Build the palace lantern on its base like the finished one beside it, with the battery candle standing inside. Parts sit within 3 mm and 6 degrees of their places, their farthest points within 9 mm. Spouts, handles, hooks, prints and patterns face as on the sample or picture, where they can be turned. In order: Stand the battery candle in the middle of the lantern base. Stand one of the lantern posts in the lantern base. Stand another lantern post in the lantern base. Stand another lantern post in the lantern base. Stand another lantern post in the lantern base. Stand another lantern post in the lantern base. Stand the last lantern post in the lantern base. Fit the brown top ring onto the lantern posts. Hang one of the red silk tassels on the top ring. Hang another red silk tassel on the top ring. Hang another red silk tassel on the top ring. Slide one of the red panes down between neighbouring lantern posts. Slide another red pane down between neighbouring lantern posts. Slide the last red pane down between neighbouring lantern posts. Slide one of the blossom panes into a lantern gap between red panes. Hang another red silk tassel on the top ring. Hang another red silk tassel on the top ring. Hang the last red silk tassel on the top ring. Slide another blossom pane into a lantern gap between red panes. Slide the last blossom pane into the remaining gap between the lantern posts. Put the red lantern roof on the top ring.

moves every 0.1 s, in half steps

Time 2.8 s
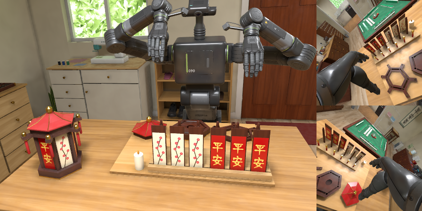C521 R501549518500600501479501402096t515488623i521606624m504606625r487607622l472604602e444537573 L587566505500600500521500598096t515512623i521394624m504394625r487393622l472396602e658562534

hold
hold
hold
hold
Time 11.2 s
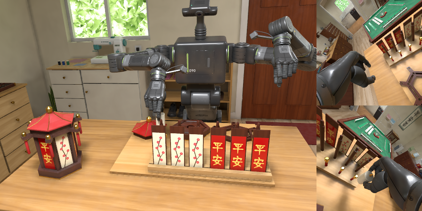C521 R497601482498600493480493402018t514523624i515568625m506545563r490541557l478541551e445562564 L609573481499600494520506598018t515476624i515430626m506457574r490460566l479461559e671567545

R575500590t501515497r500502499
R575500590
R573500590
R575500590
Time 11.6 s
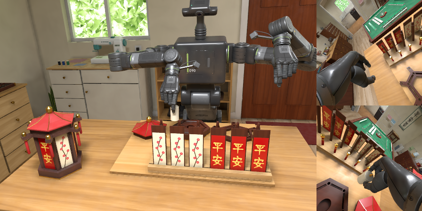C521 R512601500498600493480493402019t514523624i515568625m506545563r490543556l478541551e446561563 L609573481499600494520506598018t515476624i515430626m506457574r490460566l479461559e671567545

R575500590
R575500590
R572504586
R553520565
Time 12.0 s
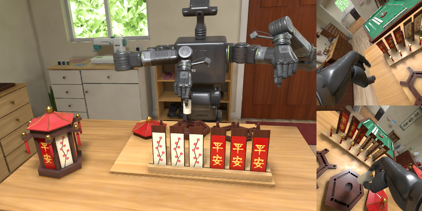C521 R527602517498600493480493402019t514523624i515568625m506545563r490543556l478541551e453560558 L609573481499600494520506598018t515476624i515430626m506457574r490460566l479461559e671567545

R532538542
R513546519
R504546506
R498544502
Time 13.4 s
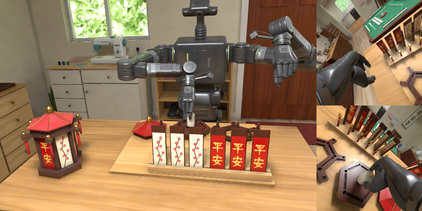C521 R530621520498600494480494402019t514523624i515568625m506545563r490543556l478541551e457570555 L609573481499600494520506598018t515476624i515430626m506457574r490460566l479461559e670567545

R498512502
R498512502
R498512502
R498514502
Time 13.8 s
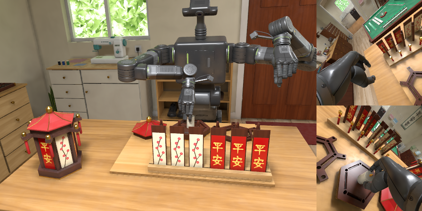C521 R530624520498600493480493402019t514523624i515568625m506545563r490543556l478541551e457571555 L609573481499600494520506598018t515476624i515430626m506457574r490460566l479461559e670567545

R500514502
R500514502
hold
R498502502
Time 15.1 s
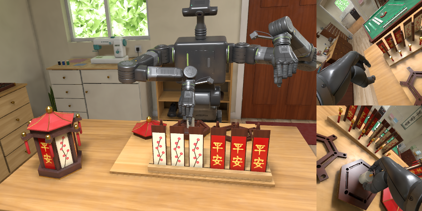C521 R530626520498600493480493402024t514519625i515572626m506545563r490543556l478541551e457573555 L609573481499600494520506598018t515476624i515430626m506457574r490460566l479461559e670567545

R498472504t501496500m500500506r500499503l500498505
R498462502m500500506r500498507
R498460502m500500506
R500472502m500499505r500500504l501500502
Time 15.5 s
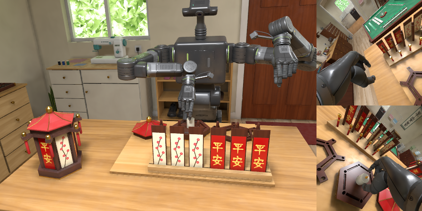C521 R530619520498600493480493402030t515516625i515578626m506544571r490540563l478539556e457569555 L609573481499600494520506598018t515476624i515430626m506457574r490460566l479461559e670567545

Rr500500502
Rm500500502r500500502l500500502
Rl500500502
R498494502t500503500i500497500
R498478502t500505500i500494500r500500501
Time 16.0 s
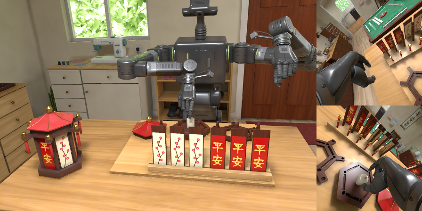C521 R530618520498600493480493402028t515517625i515577626m506543574r490541565l478539559e457568555 L609573481499600494520506598018t515476624i515430626m506457574r490460566l479461559e670567545

R498456502t500505500
R498434504t500505500i500495500
R498418504t500503499i501496499
R498410502t500508498i501491498m500500498r500500498l500500499
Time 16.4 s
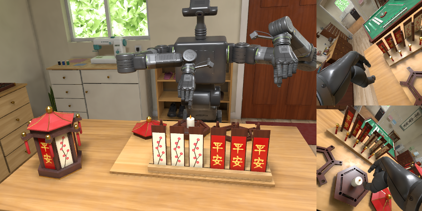C521 R530604520498600493480493402019t515523624i515570625m506543574r490541566l478539559e457561555 L609573481499600494520506598018t515476624i515430626m506457574r490460566l479461559e670567545

R498408502t500501500i500498500m500500501r500499500l500500501e504438506
R498408502t500504500i500496500m500500499r500500499l501500500e501426512
R494412494t500497501i499503501m500500501r500500501l501500501
R480440467
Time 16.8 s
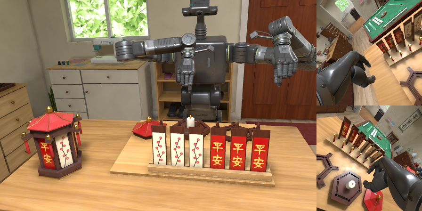C521 R529586519497600493480493402016t515525624i515568625m506543573r490540566l479539559e457548557 L609573481499600494520506598018t515476624i515430626m506457574r490460566l479461559e671567545

R459470436
R447494413t500499500
R443504409i500501500
R443508409
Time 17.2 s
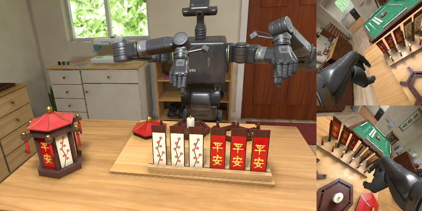C521 R519585501498600494480494402018t515523624i515570625m506543574r490540566l479539560e453550560 L609573481499600494520506598018t515476624i515430626m506457574r490460566l479461559e670567545

R443508409
R445508407
R445508407
R445508407498502498500
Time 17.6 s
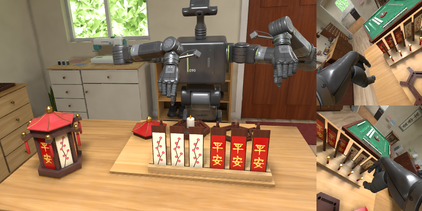C521 R508587482498600494480494402019t515523624i515570625m506543574r490540566l479539560e452553560 L609573481499600494520506598018t515476624i515430626m506457574r490460566l479461559e671567545

R445510409
R447510413
R452508421496500500500
R467514444
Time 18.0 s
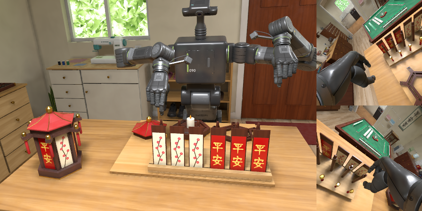C521 R497589465499600493479493402019t515523624i515570625m506543574r490540566l479539560e456555556 L609573481499600494520506598018t515476624i515430626m506457574r490460566l479461559e671567545

R482520469
R493514490
hold
hold
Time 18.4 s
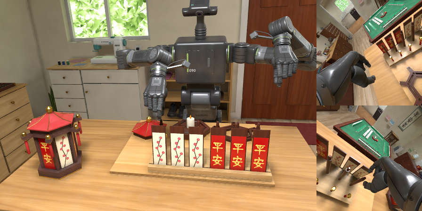C521 R496592462499600493479493402019t515523624i515570625m506543574r490540566l479539560e458557555 L609573481499600494520506598018t515476624i515430626m506457574r490460566l479461559e671567545

hold
R498522502t500503500i500497500
R498542502t500505500i500495500
R498550502i500495500
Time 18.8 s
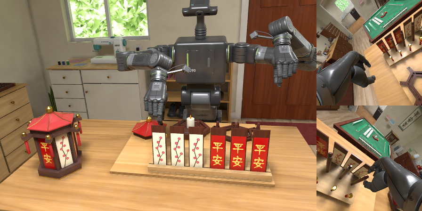C521 R496598462499600493479493402014t515527624i515567626m506543574r490540566l479539560e457559555 L609573481499600494520506598018t515476624i515430626m506457574r490460566l479461559e671567545

R498538502t500504500i500494500
R498522502t500504500i500494500
Rt500504500i501494500
Rt500504500i501494500
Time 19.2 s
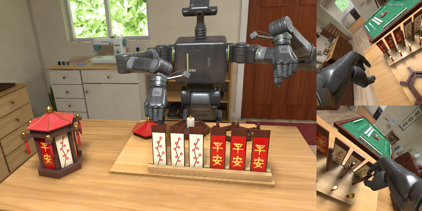C521 R496602462499600493479492402005t515532624i516560626m506543574r490540566l479539560e457562555 L609573481499600494520506598018t515476624i515430626m506457574r490460566l479461559e671567545

R498498504t500504500i501494500
Rt500499500i500497500
R498494502t500505498i500494497r500500499l500500499
R498478502t501511496i502489495m500500497r500500497l500500497
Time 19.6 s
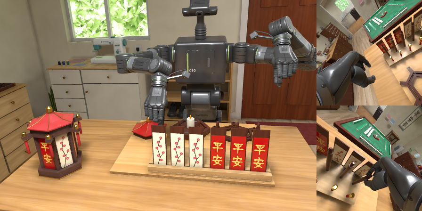C521 R496601462499600493479493402004t515532624i516557625m506543574r490540565l479539559e457562555 L609573481499600494520506598018t515476624i515430626m506457574r490460566l479461559e671567545

R500456504t501516495i502487495
R501430510t501514496m500500497r500500497l501500497
R507414520m500500497r500500497
R514404539t501511497i502489496m500500497l500500498
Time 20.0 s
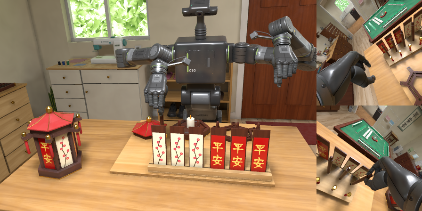C521 R497587464499600492479492402002t515533624i516557625m506544570r491540561l479539556e457556556 L609573481499600494520506598018t515476624i515430626m506457574r490460566l479461559e671567545

R519412559500502502500t501506499i501493498m500500497r500500497l500500498
R528438582500504500500t501505499i501495498m500500497l500500498
R535470600500506500500t501507498i501494498m500500497r499501498l500501498
R538492610502508500500t501509497i501492497m500500497r499501498l500501498
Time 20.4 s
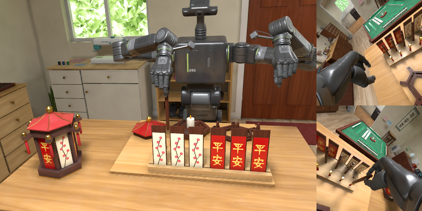C521 R503577481498600492476491403003t515533624i516557625m506544566r490541559l479540553e453549560 L609573481499600494520506598018t515476624i515430626m506457574r490460566l479461559e671567545

R540498612502508500500t501511497i502491497m500500497
R542500614502508500500t501512496i502489496m500501498r500501498l500501498
R542500614502508500500t501513496i502488496m500501498
R542500614502508498500i502487495r500501499l500501499
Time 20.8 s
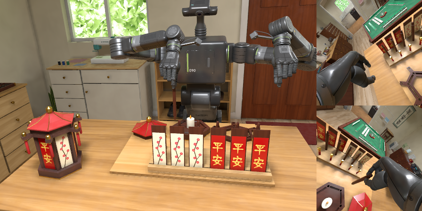C521 R512577504497600492471492405003t515533624i516557625m506545563r490542557l478541551e449546564 L609573481499600494520506598018t515476624i515430626m506457574r490460566l479461559e671567545

R540500612502508498500r500502499
R540500612502508500500e514450509
R542504612502508500500e521422517
R539516602502508500500e529416520
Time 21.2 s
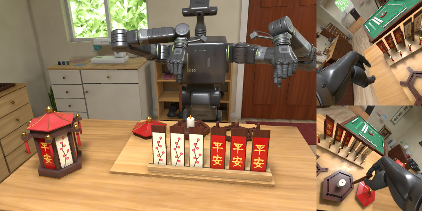C521 R520577526497600492466491406003t515533624i517557625m506545563r490543556l478542551e451536566 L609573481499600494520506598018t515476624i515430626m506457574r490460566l479461559e671567545

R533534592502506500500e533434512
R521556561502504500500e528460501
R510570533e521494487
R501566512
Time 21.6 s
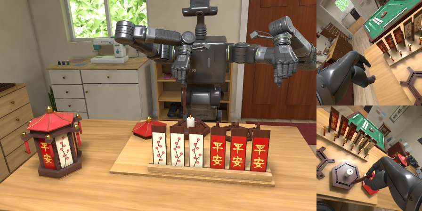C521 R525589537497600493463492407003t515533624i517557625m506545563r490543556l478542551e457528567 L609573481499600494520506598018t515476624i515430626m506457574r490460566l479461559e670567545

R498550504t501511496i501490496
R498526502t501507498i500494498
Rt501505499i500495499m500500501r500500501
Rr500499501l501500501
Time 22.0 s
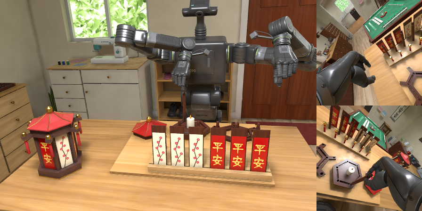C521 R524594536497600493463492407004t516533624i516558626m507545563r490543556l478542551e458531564 L609573481499600494520506598018t515476624i515430626m506457574r490460566l479461559e670567545

Ri501494498m500500502
Rr500499501l500499501
R500502502
R500504502
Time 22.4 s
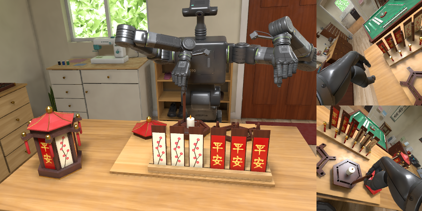C521 R525595536497600493463492407004t516533624i516557625m507545565r490542558l478541552e458531564 L609573481499600494520506598018t515476624i515430626m506457574r490460566l479461559e670567545

R500506502
R500506502t500507498i501494498
R500508502t500508498i501493498r499501500
R498508502m500500499r499501499l501501500
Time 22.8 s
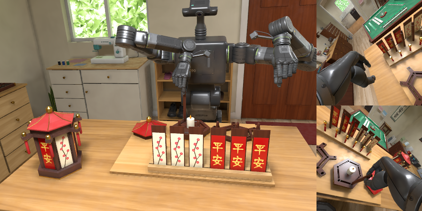C521 R525596536497600493463492407003t516533624i516558625m507545565r490542557l478541552e459532563 L609573481499600494520506598018t515476624i515430626m506457574r490460566l479461559e670567545

R498508502i501492498
R498506502l500501499
Rt500508498i502491497m500500499
Rt501509497i502490496r500500499
Rt501511497i502488496
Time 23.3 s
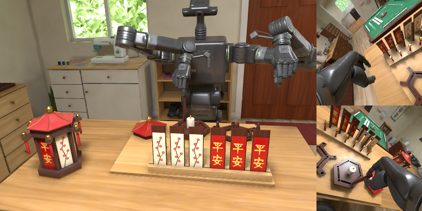C521 R525597536497600493463492407003t516534624i516557625m507545563r490543556l478542551e459533563 L609573481499600494520506598018t515476624i515430626m506457574r490460566l479461559e670567545

Rt501512496i502488496
Rt500510497i501490497
Rt500503499i500497499
Rt500499500i500500499
R498498502t500498500i500501500
R498494502t500498500i500502500
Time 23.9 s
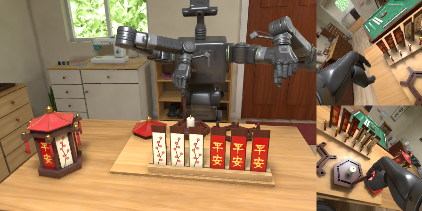C521 R525598536497600493463492407006t515531624i516559626m507545563r490543556l478542551e459533562 L609573481499600494520506598018t515476624i515430626m506457574r490460566l479461559e670567545

R498478504t501498500i500502500
R500464504t501495500i500507500m500500502r500499502l500499501
R501452512t500492500i499510500m500501504r500497503l500500503
R505452520502500500500t499494500m500500505r500498506l500499504
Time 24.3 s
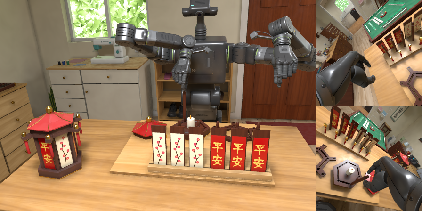C521 R525590538497600493463492407016t516525624i516567625m507545566r490540559l478541553e458530565 L609573481499600494520506598018t515476624i515430626m506457574r490460566l479461559e670567545

R507470528i499505500m500498507r500500504l502497504
R508490532502500498500r500500503l501498504
R505500524m500499504r500500502l501499503
Rr500500502
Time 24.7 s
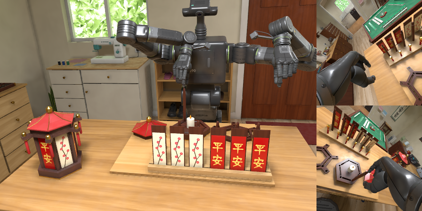C521 R527588542498600494463494407019t515523624i515571626m507543572r490540563l479539558e460527566 L609573481499600494520506598018t515476624i515430626m506457574r490460566l479461559e670567545

Rm500500502r500500502l500500502
Rr500500502
Rr500500502
R500502504
R498508504
R498514504
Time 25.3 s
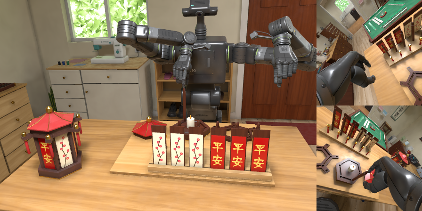C521 R527589542498600494463494407019t515523624i515571625m507543574r490540566l478539559e460527565 L609573481499600494520506598018t515476624i515430626m506457574r490460566l479461559e670567545

R498520502
R498526502
R498530502
R498530504
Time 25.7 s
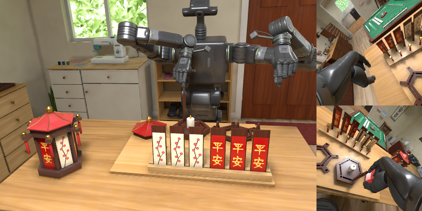C521 R527592542498600493463493407019t515523624i515570625m507543574r490540566l478539559e460529564 L609573481499600494520506598018t515476624i515430626m506457574r490460566l479461559e670567545

R498526504e506506492
R498524504
hold
hold
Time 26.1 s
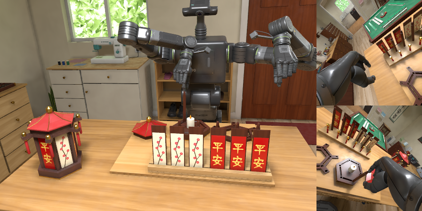C521 R527593542497600491463490408019t515523624i515571625m507543574r490540566l478539559e461528563 L609573481499600494520506598018t515476624i515430626m506457574r490460566l479461559e670567545

hold
R496502504
R496480502i501500501
R495456484
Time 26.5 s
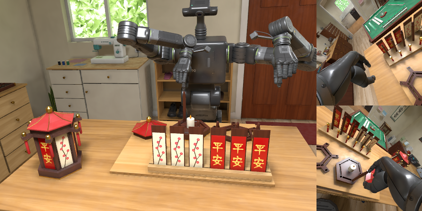C521 R527591542497600494463493407019t515523624i515571626m507543574r490540566l478539559e460528564 L609573481499600494520506598018t515476624i515430626m506457574r490460566l479461559e670567545

R492442464502498498500i500499500
R487460435500496500500
R483488409500494500500 L498498504
R480506393500494500500
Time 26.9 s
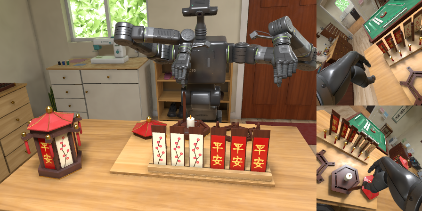C521 R524585527498600495466494406019t515523624i515570626m507543574r490540566l478539559e456529566 L609573481499600494520506598018t515476624i515430626m506457574r490460566l479461559e670567545

R480508389500494500500
R480506393498494500500e499524488
R482506393496494500500e505518486
R480506393496494500500
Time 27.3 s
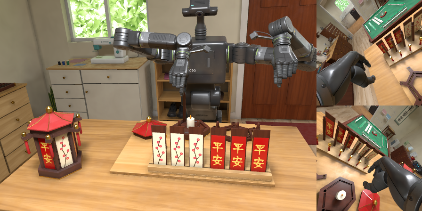C521 R520586504498600494470494405019t515523624i515570626m507543574r490540566l478539559e456535564 L609573481499600494520506598018t515476624i515430626m506457574r490460566l479461559e670567545

R482506393498492500500
R482506393498492500500
R482506391498494500500
R482506391496494500500
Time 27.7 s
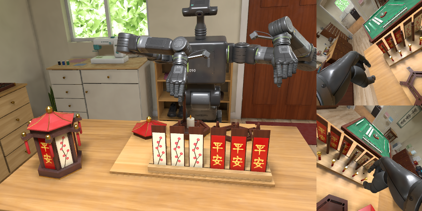C521 R516588482498600495475494403019t515523624i515570626m507543574r490540566l478539559e460539559 L609573481499600494520506598018t515476624i515430626m506457574r490460566l479461559e671567545

R482506393496494500500
R483506399496494500500
R485506407498494500500
R489512435
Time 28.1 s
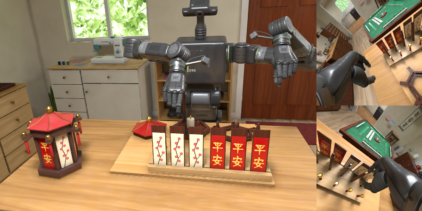C521 R513590462498600494479494402019t515523624i515570626m507543574r490540566l478539559e468545552 L609573481499600494520506598018t515476624i515430626m506457574r490460566l479461559e671567545

R494518464
R497512486
hold
hold
